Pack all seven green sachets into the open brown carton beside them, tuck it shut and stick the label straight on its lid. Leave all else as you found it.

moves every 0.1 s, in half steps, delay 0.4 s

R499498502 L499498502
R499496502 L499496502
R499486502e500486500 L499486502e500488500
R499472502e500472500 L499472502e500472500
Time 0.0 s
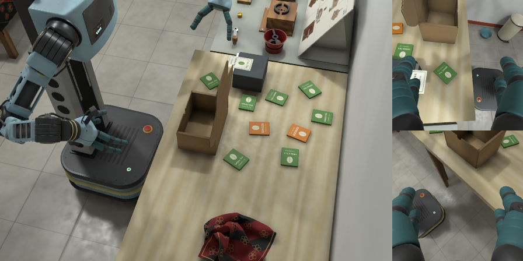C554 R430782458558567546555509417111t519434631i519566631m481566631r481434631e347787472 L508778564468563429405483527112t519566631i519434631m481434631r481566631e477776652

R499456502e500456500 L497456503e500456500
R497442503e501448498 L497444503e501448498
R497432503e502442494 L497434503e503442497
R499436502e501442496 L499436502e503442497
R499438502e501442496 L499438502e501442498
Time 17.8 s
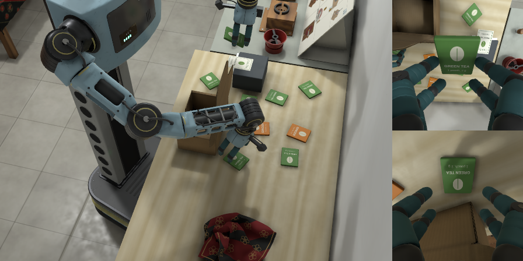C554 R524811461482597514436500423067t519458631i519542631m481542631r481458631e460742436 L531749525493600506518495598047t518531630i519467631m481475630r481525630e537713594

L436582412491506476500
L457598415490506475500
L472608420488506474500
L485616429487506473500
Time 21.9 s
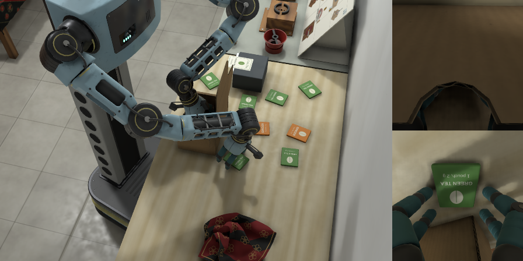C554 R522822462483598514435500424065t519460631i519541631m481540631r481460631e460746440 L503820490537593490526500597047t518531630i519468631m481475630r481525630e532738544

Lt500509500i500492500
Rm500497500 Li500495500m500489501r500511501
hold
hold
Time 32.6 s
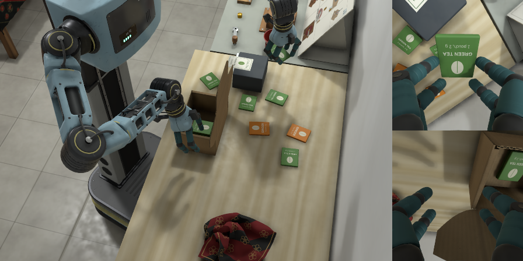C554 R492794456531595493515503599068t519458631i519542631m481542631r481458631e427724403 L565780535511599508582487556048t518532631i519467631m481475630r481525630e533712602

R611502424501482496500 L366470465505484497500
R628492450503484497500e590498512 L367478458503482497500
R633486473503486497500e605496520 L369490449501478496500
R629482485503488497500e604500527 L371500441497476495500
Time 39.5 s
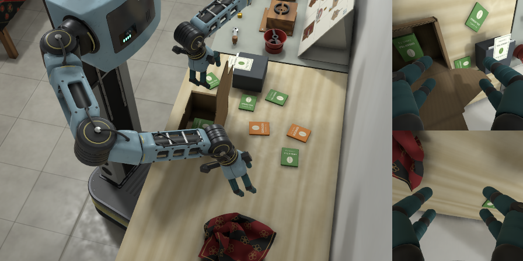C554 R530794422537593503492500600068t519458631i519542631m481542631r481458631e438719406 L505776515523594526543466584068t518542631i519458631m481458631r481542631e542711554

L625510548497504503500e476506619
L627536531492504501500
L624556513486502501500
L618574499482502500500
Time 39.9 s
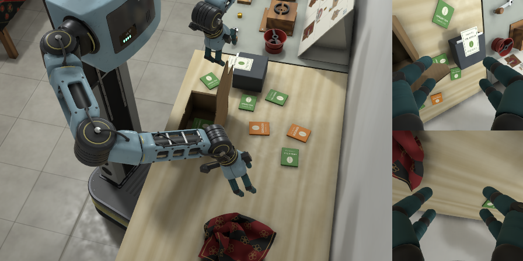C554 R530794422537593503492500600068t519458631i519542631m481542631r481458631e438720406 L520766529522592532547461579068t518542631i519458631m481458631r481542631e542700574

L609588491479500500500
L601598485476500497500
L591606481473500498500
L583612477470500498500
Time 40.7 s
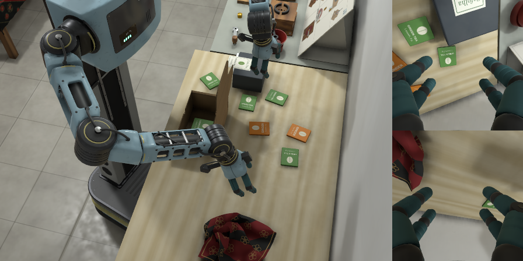C554 R530794422537593503492500600068t519458631i519542631m481542631r481458631e438720406 L557789530519597515549477584068t518542631i519458631m481458631r481542631e538707593

L518550495476498497500
L508526497
hold
hold
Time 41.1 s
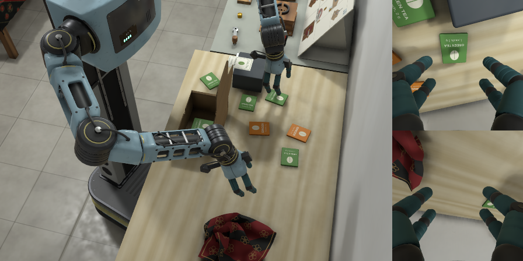C554 R530794422537593503492500600068t519458631i519542631m481542631r481458631e438720406 L567807525519598498548493587068t518542631i519458631m481458631r481542631e538714591

hold
L499500502
L499502502
L502518501
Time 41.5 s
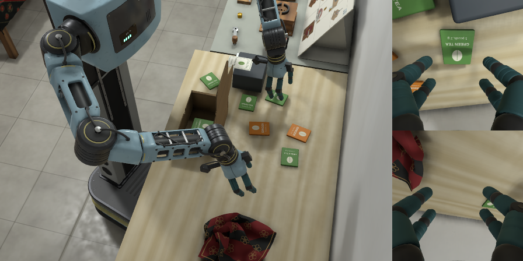C554 R530794422537593503492500600068t519458631i519542631m481542631r481458631e438720406 L569811524520598490547500588068t518542631i519458631m481458631r481542631e538717592

L503536500
L506544500
L504544498
L504538498497502500500
L503534497e504512480
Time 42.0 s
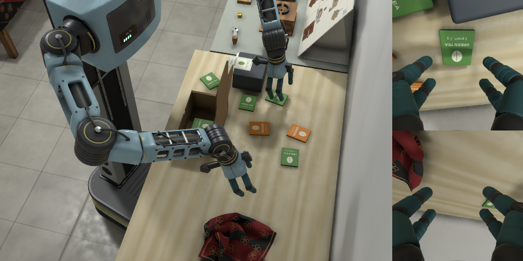C554 R530794422537593503492500600068t519458631i519542631m481542631r481458631e438720406 L569813525520597490547500588068t518542631i519458631m481458631r481542631e538718592

L501524498
hold
hold
L500504500500500500500
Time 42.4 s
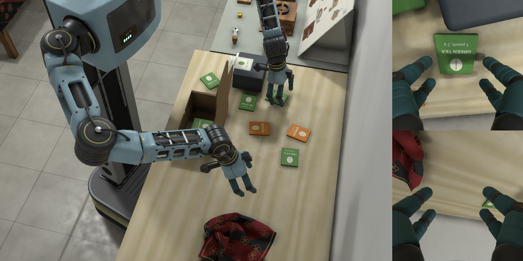C554 R530794422537593503492500600068t519458631i519542631m481542631r481458631e438720406 L570821524519597489548500588068t518542631i519458631m481458631r481542631e538721589

hold
hold
L499504502t500488500i500512500m500512500r500488500
hold
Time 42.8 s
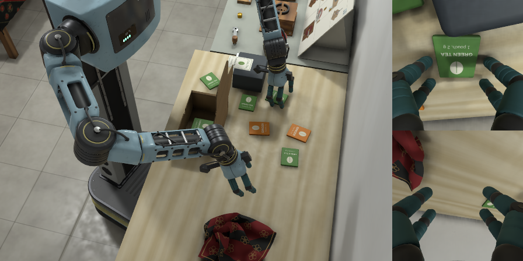C554 R530794422538593503492500600068t519458631i519542631m481542631r481458631e438720406 L570822524519597489548500588068t518543631i519458631m481458631r481542631e539722587

Lt500488500
Lt500495500i500505500
Lt500498500i500501500
Lt500497499i500505499m500504499r500496499
L499496502i500506499m500504499r500496499
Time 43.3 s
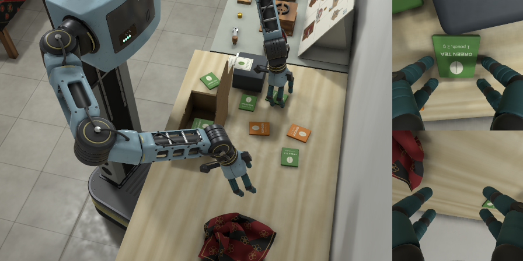C554 R530794422537593503492500600068t519458631i519542631m481542631r481458631e438720406 L570822524519598489548500588059t518537631i519462631m481465631r481535631e539721587

L496480502t500496499m500504499r500496499
L493452505500498497500t500496500i500507500m500503500r500497500
L488422508500494497500
L481398507503488497500
L476378506503484497500
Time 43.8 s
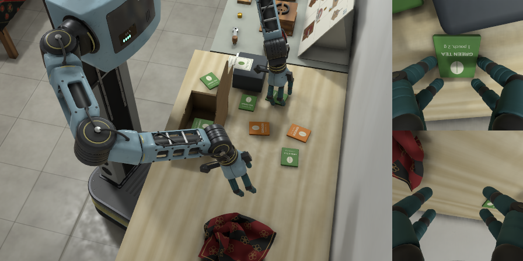C554 R530794422537593503492500600068t519458631i519542631m481542631r481458631e438720406 L570822524519598489548500588053t518534630i519464631m481472630r481528630e539721587

L470366503504482495500
L465362501504482495500e487456536
L456362499503482497500e489456528
L449362495503482497500
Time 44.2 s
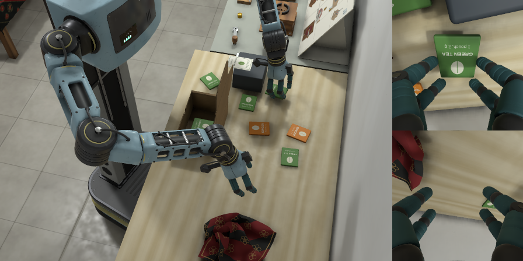C554 R530794422537593503491500600068t519458631i519542631m481542631r481458631e438720406 L569812525521597490546500589051t518533631i519466631m481474630r481525630e537717592

L438366491503482497500
L433370489503482497500
L425376485503484497500
L418380482503484500500t500495500i500506499m500502500r500498500
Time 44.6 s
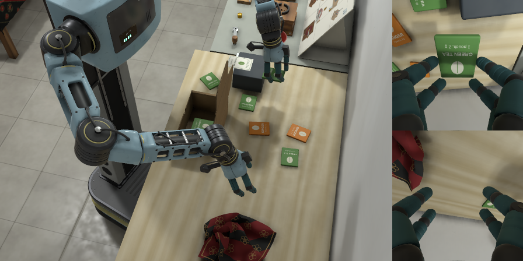C554 R530794422537593503492500600068t519458631i519542631m481542631r481458631e438720406 L564790525524597493536498593050t518532631i519467631m481475630r481525630e535710599

L409386476503486500500
L402394473503486500500e519450453
L394404469501488498500
L388414464501488498500t500497500i500505500
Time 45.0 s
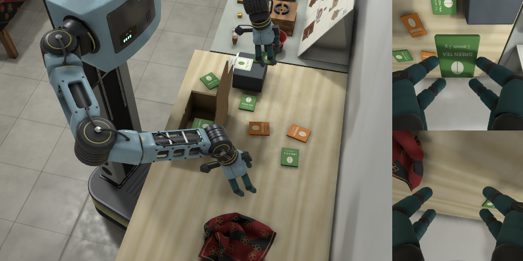C554 R530794422537593503492500600068t519458631i519542631m481542631r481458631e438720406 L554768524527596496527496596049t518532631i519467631m481475630r481525630e534705601

L381430457502490501500t500498500i500504500m500498500r500502500
L375452449502492501500i500503499
L373482442500494503500t500499499m500497500r500503500
L378514436t500499500i500502500e509466359
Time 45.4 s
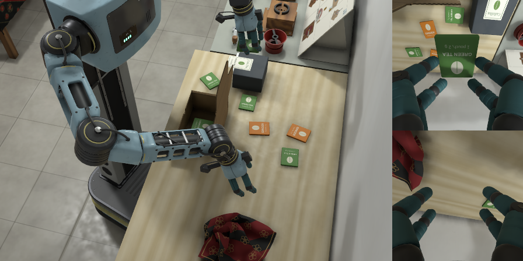C554 R530794422537593503492500600068t519458631i519542631m481542631r481458631e438720406 L539751519528596499519496598048t518531631i519467631m481476630r481523630e536698595

L391550437
L411582438499502504500t500497500i500505500m500502500r500498500
L432606444498504506500t500496500m500503500r500497500
L454622449495508506500t500496499i500507499
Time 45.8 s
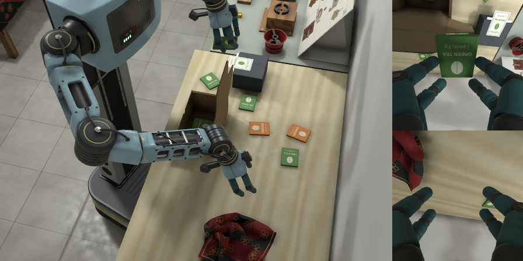C554 R530794422537593503492500600068t519458631i519542631m481542631r481458631e438720406 L519742511529596500514495599048t518531631i519467631m481475630r481525630e540689578

L472632457495508506500m500502500r500498500
L485638463495510506500i500505499r500499500e500568452
L497638470495512506500t500498500i500504499m500499500r500501500e499568467
L507636474495512506500m500498500r500502500e497568476
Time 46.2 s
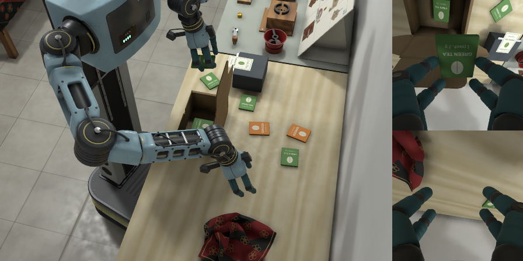C554 R530794422537593503492500600068t519458631i519542631m481542631r481458631e438720406 L504753501528596501514495599048t518531631i519467631m481475630r481525630e540689556

L510624482496514505500i500503500r500503500e499562486
L511606488496514505500m500498501
L507574495t500498500i500502500
L504542498496506502500m500499500
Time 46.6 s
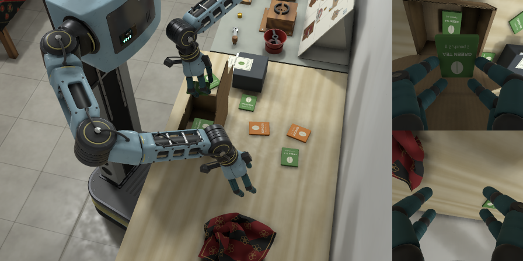C554 R530794422537593503492500600068t519458631i519542631m481542631r481458631e438720406 L501775493525597498518497598048t518531631i519467631m481477630r481523630e540700545

Li500504500
Lm500501499r500499500
Lt500497499i500505499
Lm500502500r500498500
